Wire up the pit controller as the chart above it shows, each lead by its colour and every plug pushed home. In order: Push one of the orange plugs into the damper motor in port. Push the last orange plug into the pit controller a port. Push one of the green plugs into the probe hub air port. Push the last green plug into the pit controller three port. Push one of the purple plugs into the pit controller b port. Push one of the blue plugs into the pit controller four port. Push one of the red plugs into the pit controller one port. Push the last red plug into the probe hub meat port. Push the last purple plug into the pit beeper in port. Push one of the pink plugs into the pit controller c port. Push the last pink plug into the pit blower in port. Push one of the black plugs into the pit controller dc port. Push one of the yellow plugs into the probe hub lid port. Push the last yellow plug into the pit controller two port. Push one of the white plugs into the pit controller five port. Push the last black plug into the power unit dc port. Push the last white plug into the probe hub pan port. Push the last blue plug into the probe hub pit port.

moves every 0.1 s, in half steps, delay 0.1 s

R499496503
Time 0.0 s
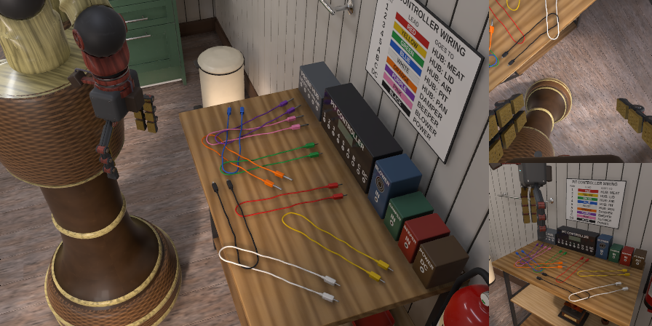C544 R437673437500600500468500405132e387538501

B502497503
B506490512
R498498501 B512480526
B518471539
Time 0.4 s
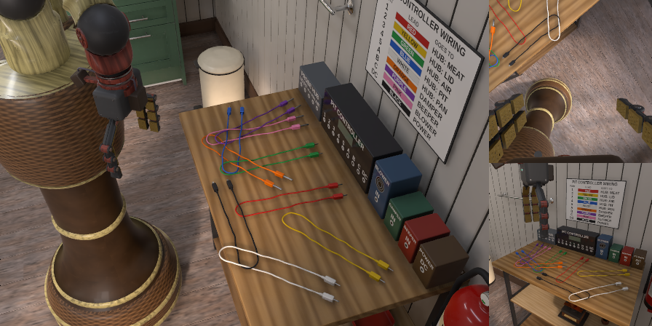C544 R440672437500600500469500405131e388538499

B525462551
B530454561
B535447569
B538443575
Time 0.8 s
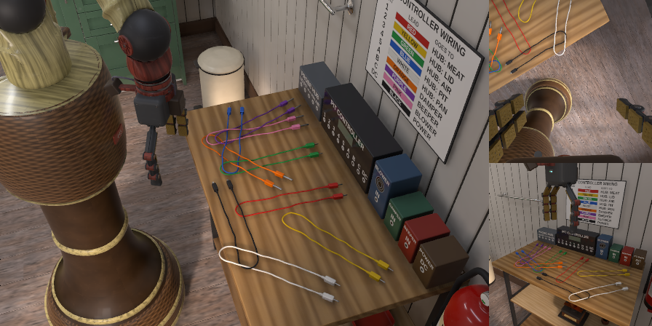C544 R460673432500600500484500401131e398538488

B540441579
B541441580
B540441578
B538444574
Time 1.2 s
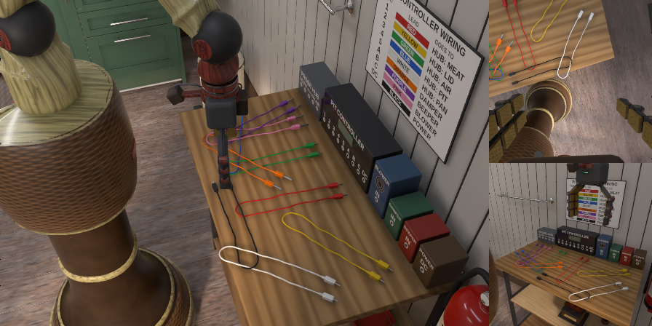C544 R489673430500600500506500400131e415538472

B534449568
B530455560
B524462549
B518471537
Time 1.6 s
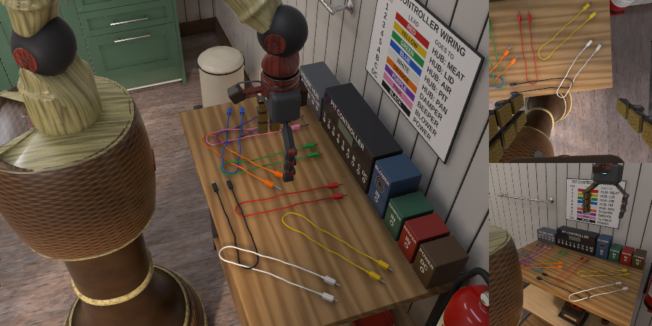C544 R513673434500600500524500403132e434538462

B511482524
B505492511
hold
hold
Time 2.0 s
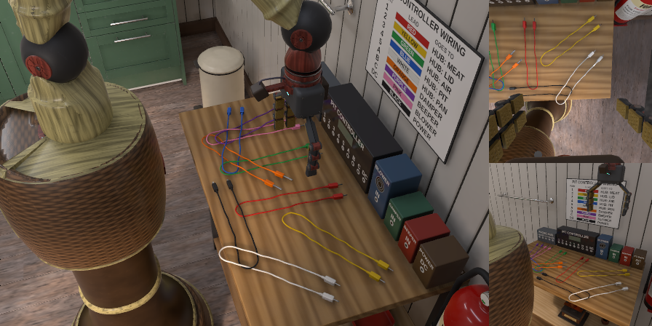C544 R521673437500600500529500404131e441537459

hold
hold
hold
hold
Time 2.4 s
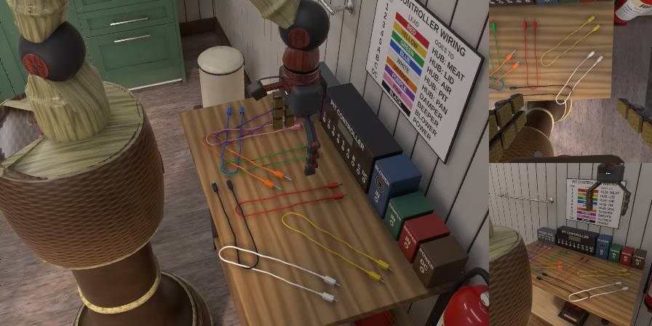C544 R520673437500600500529500404131e442538459

hold
hold
R493512519500500500460
R491532537500504500460
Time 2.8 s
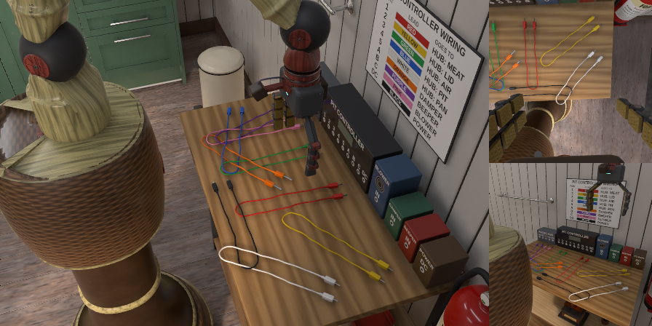C544 R520673437500600500529500404132e442538459

R485556562500510500460
R483570581499518498500
R478584594500526500460
R476590600502532499460
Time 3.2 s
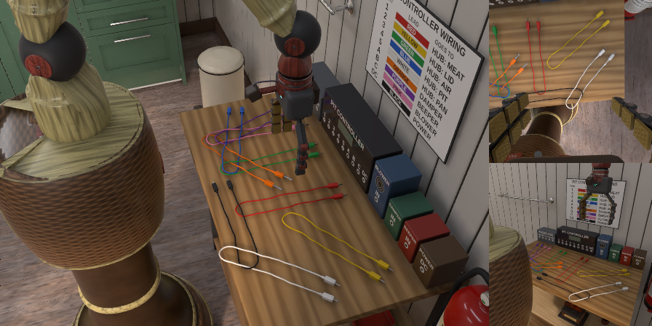C544 R518685449500600500520500402117e445540462

R477592601501538497460
R477590601501544497460
R477590601502546499460
R479590601502546499460
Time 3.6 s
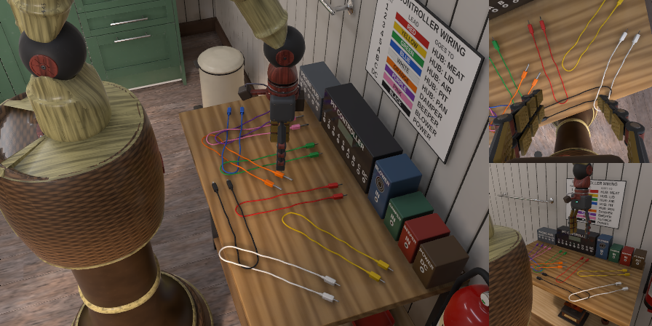C544 R514704469500600499493499400080e454547469

R478592599502546499460
R478592599501546497465
R478596594503544496500
R480600589504540498500
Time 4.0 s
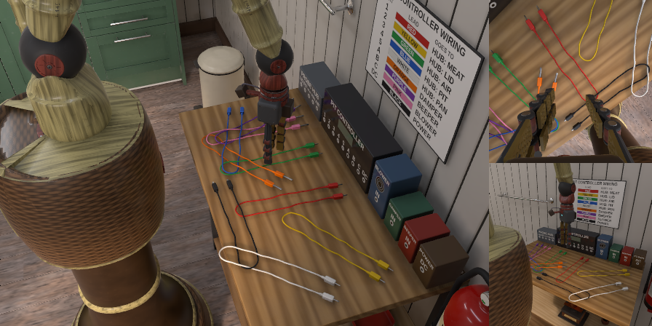C544 R510723489500600499462498408044e465558481

R484604569504534498500
R488604550502526499500
R492594526502518499500
R496578511504512498500
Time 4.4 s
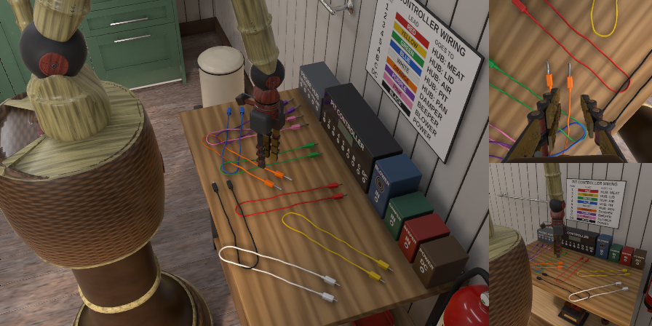C544 R507745502499600499443498418032e475574493

R500554500503506496500
R498536496
R499514498
hold
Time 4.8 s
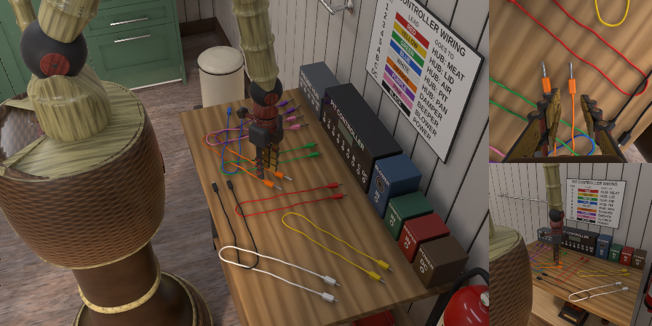C544 R507755503500600500440500420032e480585495

hold
R499498498
hold
hold
R498496496
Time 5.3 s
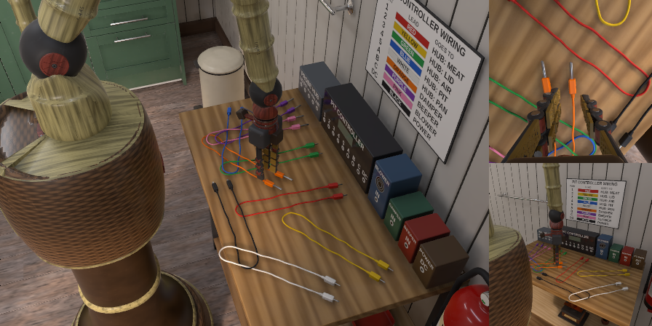C544 R507756503500600500440500420032e481585495

R498494496
R498494496
hold
hold
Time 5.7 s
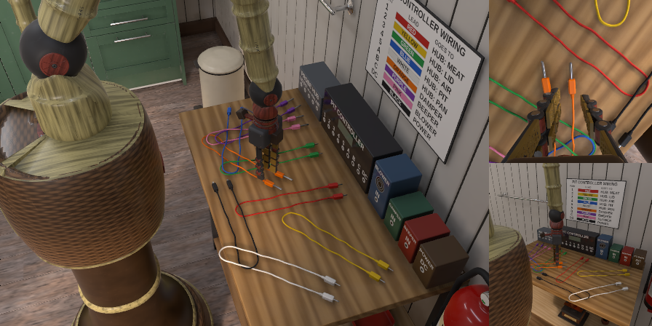C544 R507755503500600500440500420032e481585495

R499498498500500500496
R498502496
R499506494500498500500
R499508494
R500508496500498500500
R498508496
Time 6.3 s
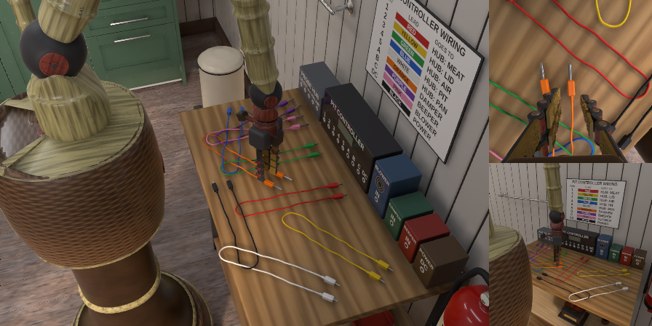C544 R507757502500600500440500420029e481586495

R497510495500498500500
R497510495
R498510496
R499508498
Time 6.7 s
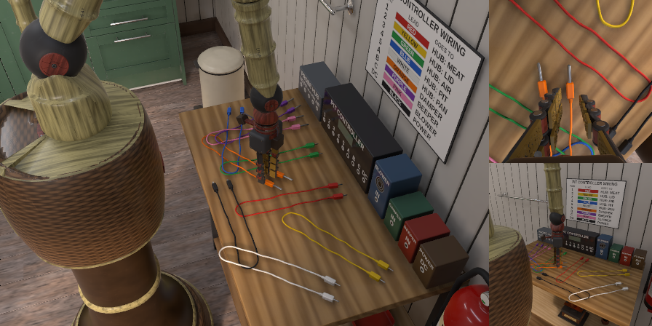C544 R507759502500600499441499419028e483589495

R499508498
R499510498
R499508498
hold
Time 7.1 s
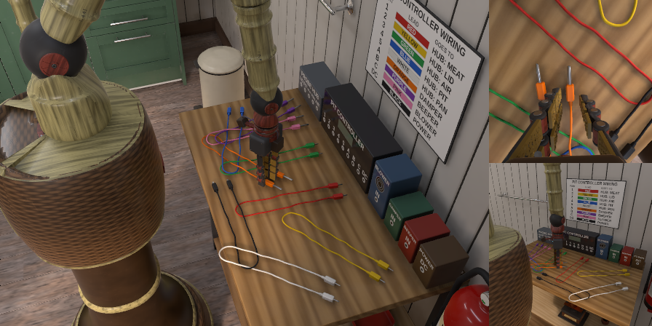C544 R508762502500600500441500419028e484591495

hold
R497498499500500500472
hold
hold
hold
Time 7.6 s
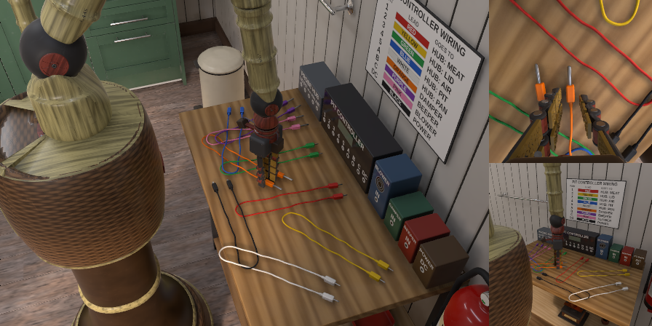C544 R507763502500600499441499419028e484592495

hold
R498496496
hold
hold
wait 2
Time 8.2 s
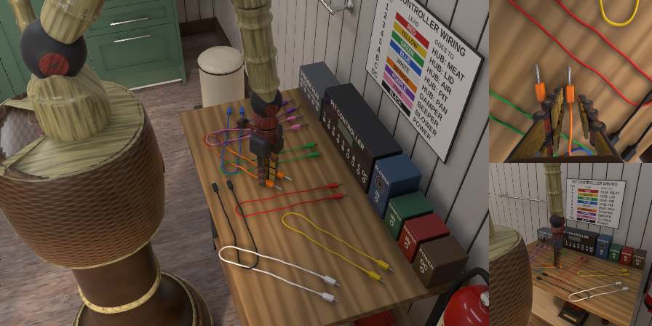C544 R507762502500600499441499419018e484591495

hold
hold
hold
hold
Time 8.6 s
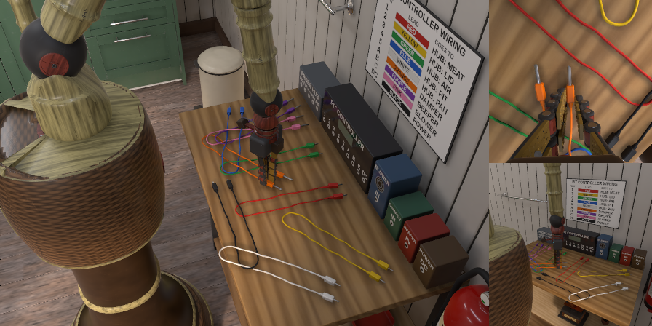C544 R507762502500600499441499419011e484591495

hold
hold
R497476499
R501454497
R511426486502492499500
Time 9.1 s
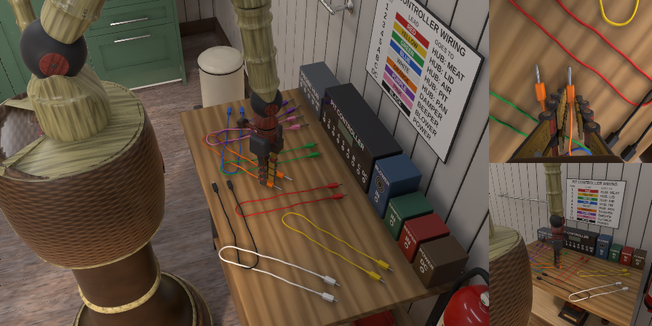C544 R507761502500600499441499419011e483591495

R526416470500484500500
R550426443500474500500
R572452419499466503500
R586478406501458502500
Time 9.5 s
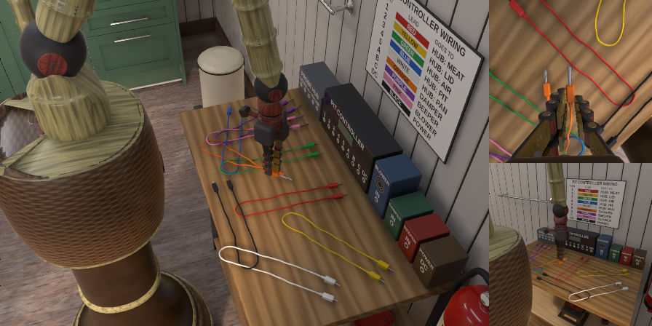C544 R512747497501600500450500414011e479579489

R589492403500452500500
R587498403499448498500
R584496403497448499500
R585494404497450499500
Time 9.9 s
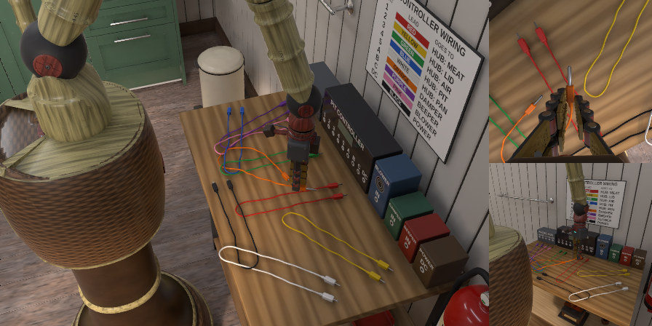C544 R530745478499600501479501402011e485581475

R585496404497452499500
R587500408499454498500
R589504416499460498500
R588514434498470496500
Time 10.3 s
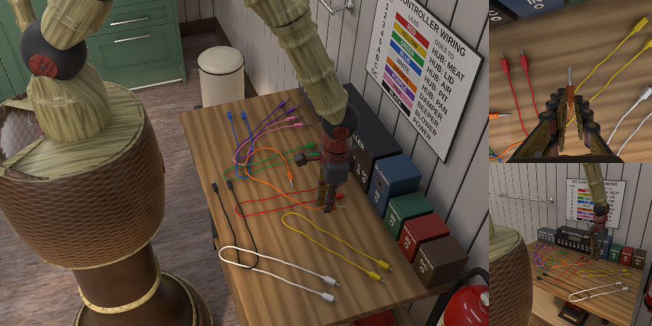C544 R547745459499600501513501401011e491588463

R585524455498478496500
R571532482
R556532502
R536524512
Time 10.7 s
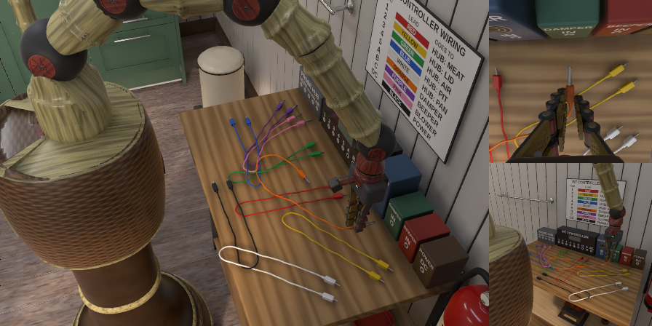C544 R565750448499600501529501404011e497600457

R522514509
R509504505499500498500
R501500502
hold
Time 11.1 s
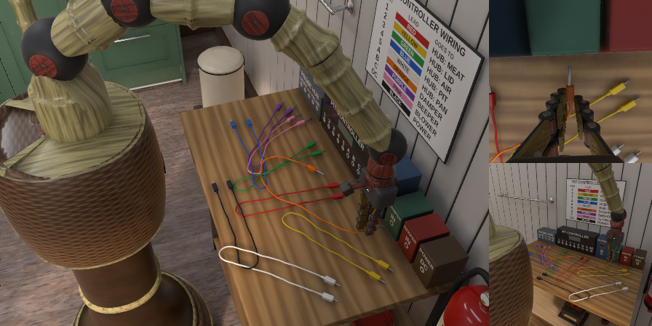C544 R571754450500600500529500404011e500607458

hold
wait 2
R496496502
R495496504
hold
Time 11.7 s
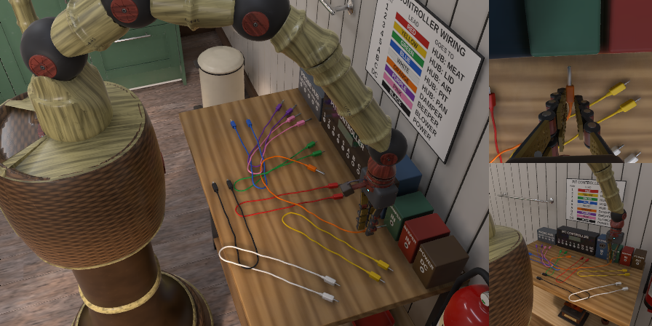C544 R571754450500600500529500404011e500607458

hold
hold
R499494503
R504494503500498500500
R509494505
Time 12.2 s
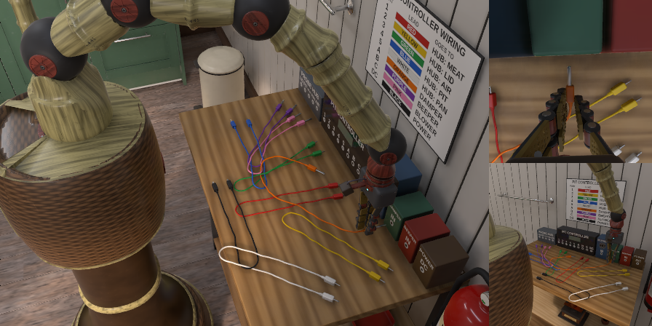C544 R571754450500600500529500404011e500607459

R509496505
R510498506
R509496505499498498500
R509494505
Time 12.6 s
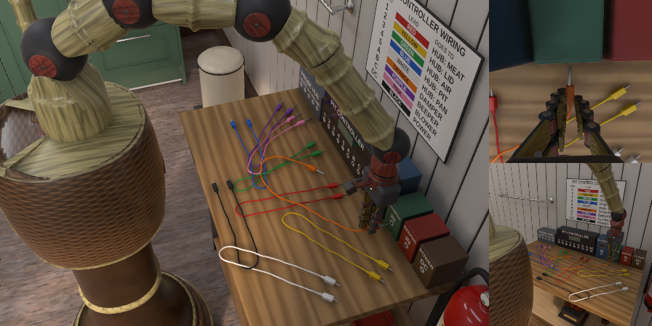C544 R573754451500600500530500405011e501608459

R509494505
R509496505
R511496504
R512496506
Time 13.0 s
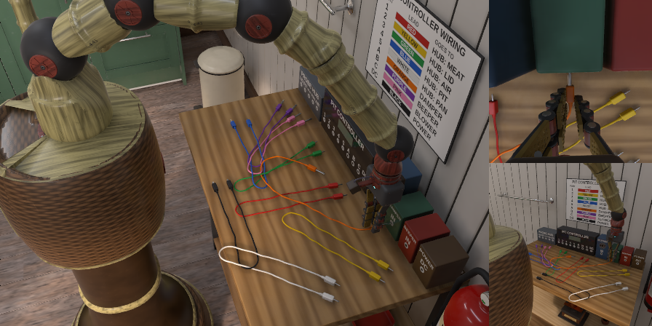C544 R575754452500600500531500405011e501609460

R510496506
R509496505
R509496505
R512496506
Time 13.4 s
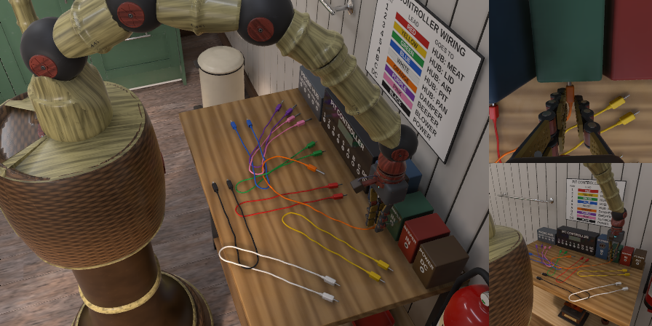C544 R577754453500600500531500405011e502611460

R514496507
R513496505
R513496505
R516496506
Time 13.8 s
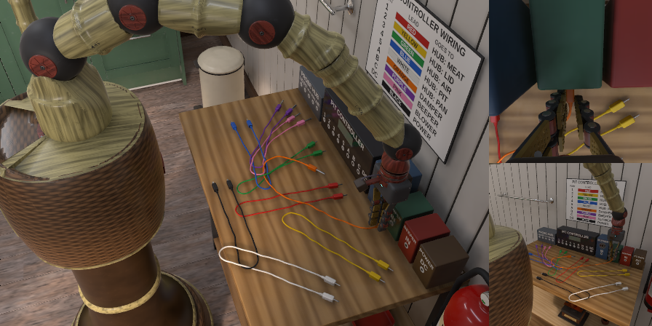C544 R579754453499600500531500405011e503613461

R519496508
R521496508
R519494507
R517494508
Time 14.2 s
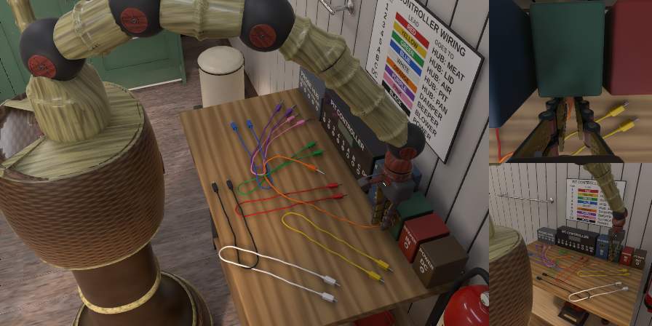C544 R581754454499600499531500405011e504615461

R519494508
R524494509
R498496501501500497500
hold
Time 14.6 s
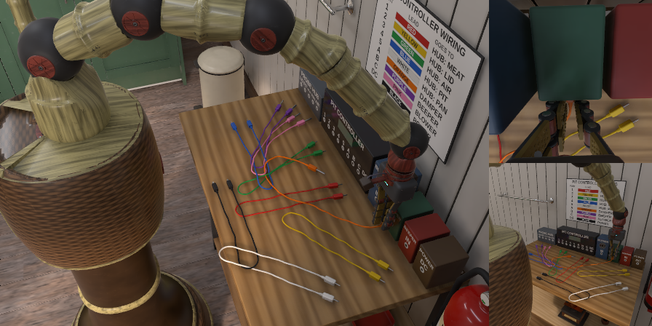C544 R582754454497600499531500405011e504617462

hold
hold
hold
hold
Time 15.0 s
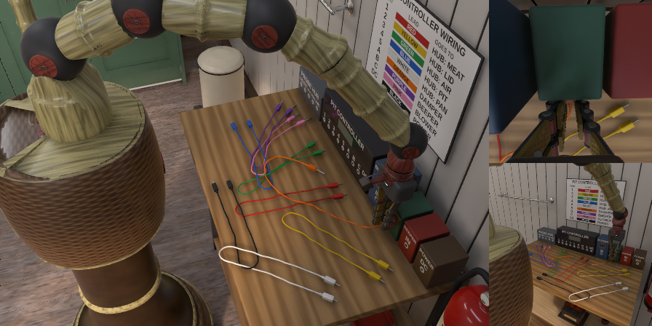C544 R582754454498600499531500405011e504615461

R496494502500500496500
R494494501
hold
hold
hold
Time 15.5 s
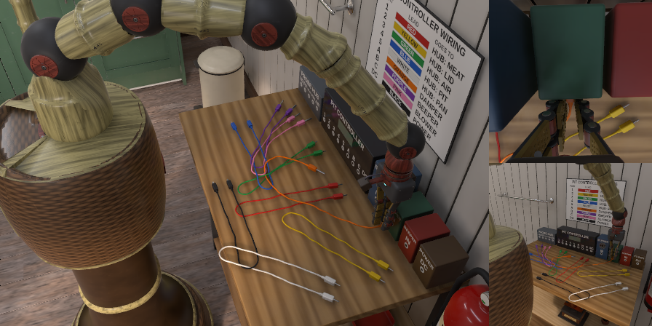C544 R582754454500600499531499405011e503614461

hold
R493494499502500499515
R493494499502500499510
hold
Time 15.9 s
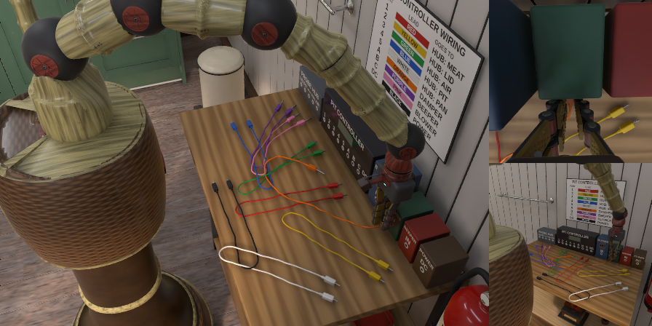C544 R582754454500600500531500405011e503613461

hold
hold
hold
hold
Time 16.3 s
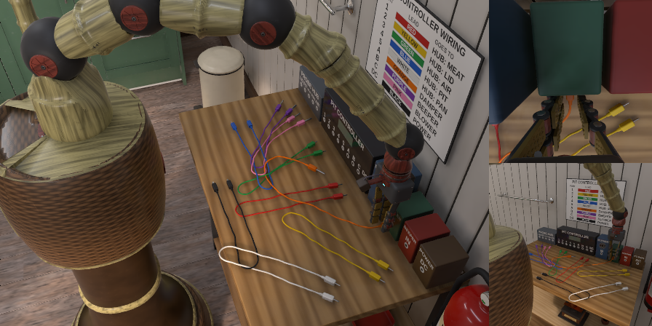C544 R581754454500600500531500405021e503613461

hold
R495486503
R486466502
R470452516500502500506
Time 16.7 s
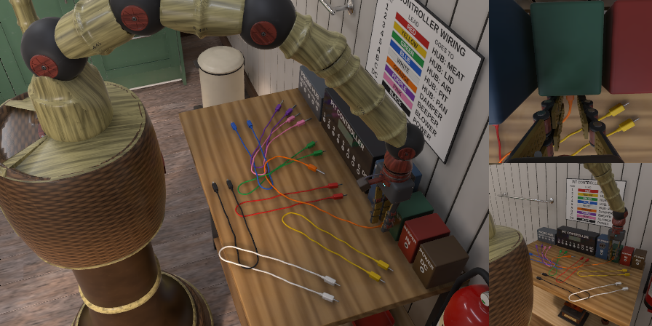C544 R581753454500600500531500405021e503613461

R451450545500504500500
R437462578498514501500
R433476602498528501500
R433492611501544502500
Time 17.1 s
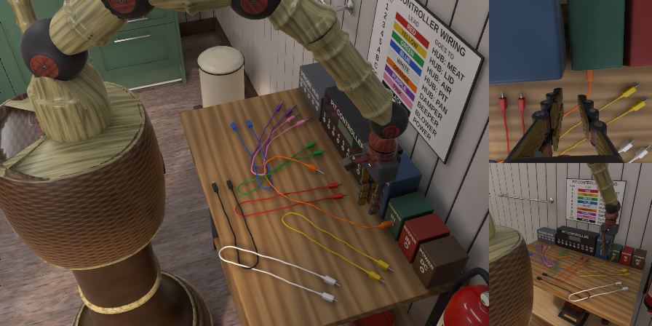C544 R571744464501600500524499403026e499600466

R434498613501554502500
R435498610501562502500
R433496611500566500500
R432496609502566499500
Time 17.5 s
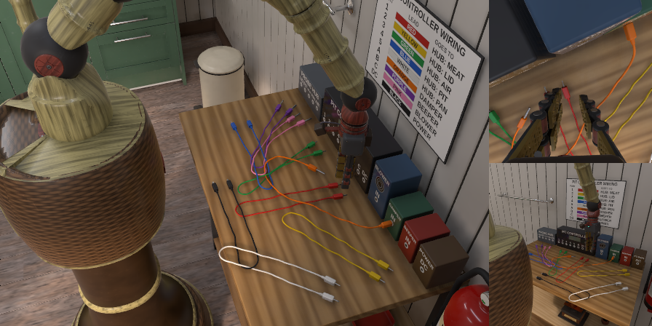C544 R558745486500600499486499401027e494593479

R433496611502564499500
R437504605503558501500
R442514598501546502500
R454528575503532501500
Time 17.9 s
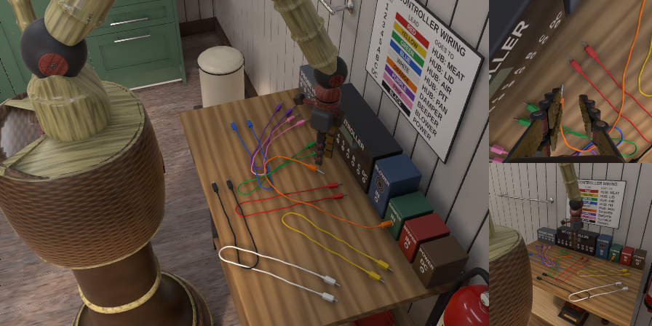C544 R545745508501600499446500416027e489588493

R469542548503520501500
R483544521503510501500
R495536504
R499520498
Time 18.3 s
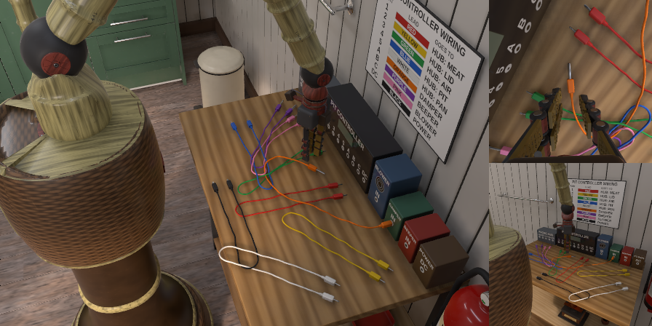C544 R540754518500600499436499423027e488593501

R498506496
hold
hold
hold
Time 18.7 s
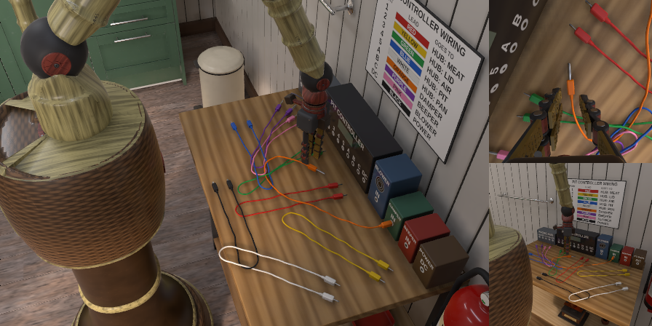C544 R540755518500600500436500423027e489595501

hold
hold
R500498496
R499498494
hold
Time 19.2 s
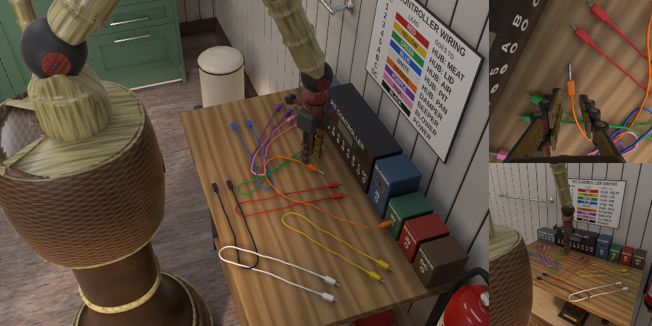C544 R540756517500600500437500423027e489596501

hold
R499496498
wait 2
R499508498500498500500
R499520498500494500500
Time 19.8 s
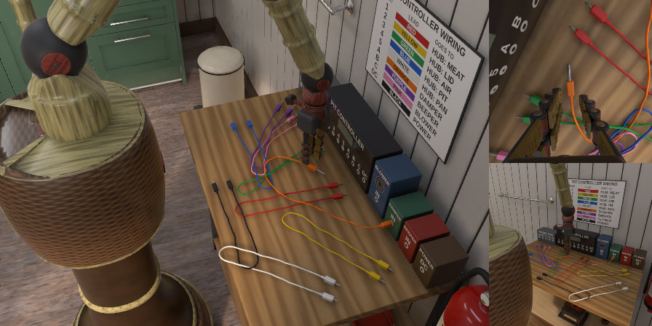C544 R540756517500600500437500423027e489596500

R498524496500492500500
R501518497
R498514496
R498512496500500500472
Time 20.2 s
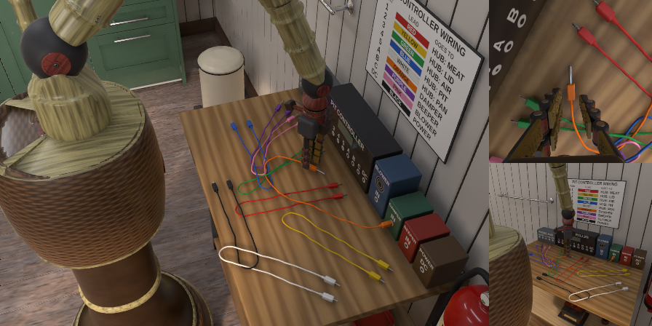C544 R541761517500600500440500420027e491599501

R496506497
R499500498
hold
hold
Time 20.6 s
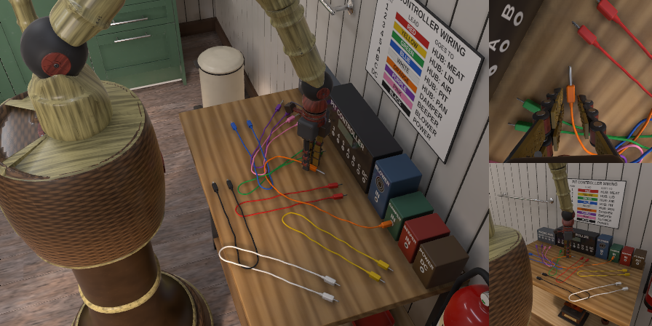C544 R540762517500600500440499420019e491601501

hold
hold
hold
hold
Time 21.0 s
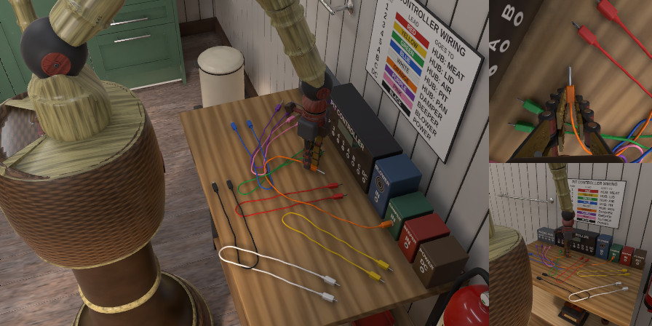C544 R540762517500600500440499420011e491601501

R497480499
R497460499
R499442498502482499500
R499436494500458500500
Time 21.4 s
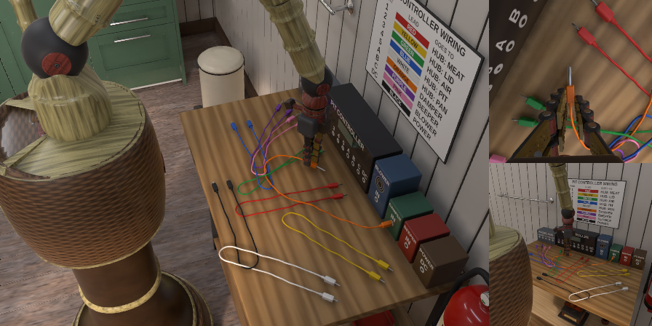C544 R540758517500600500440500420011e490598501

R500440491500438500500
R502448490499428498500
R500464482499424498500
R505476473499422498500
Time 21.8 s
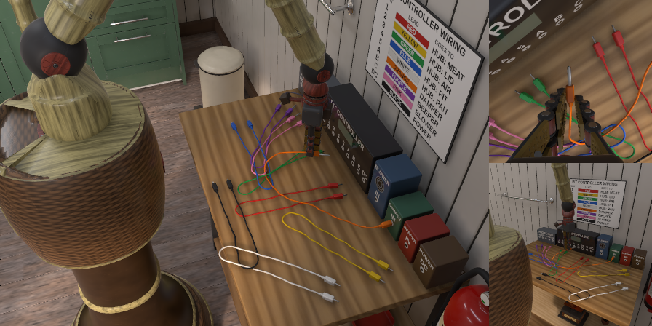C544 R541747516502600500480500402012e487589499

R517498474500428500500
R533518486500438500500
R544532499500460500500
R548536508
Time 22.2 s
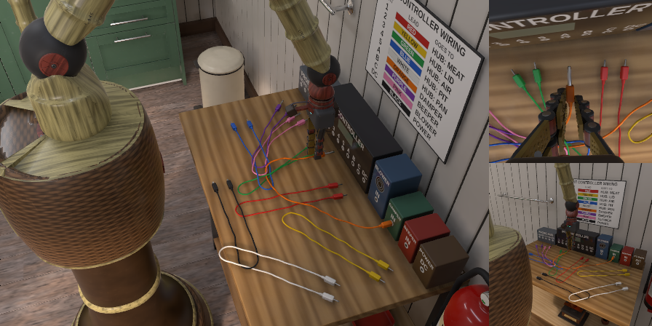C544 R545748512501600501526500403011e488590496

R539528508
R523518507499500498500
R511506504
R503498501
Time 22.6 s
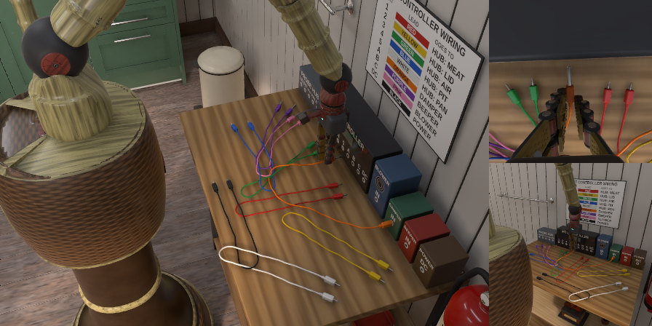C544 R552754514501600500530500404011e493598497

hold
hold
hold
R502498499
